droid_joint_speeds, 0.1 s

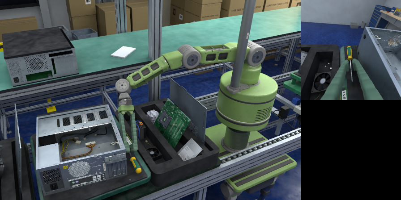R joints -84 79 35 51 67 60, -78 842 912, -70 20 -68, 5 97 23, 14. Torso joints 23. Camera -1045 1199 1846, 76 -37 -53, -44 -90 0

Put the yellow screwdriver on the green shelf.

[-0.01, 0.16, -0.20, -0.01, 0.02, 0.04, 0.90, 0.000]
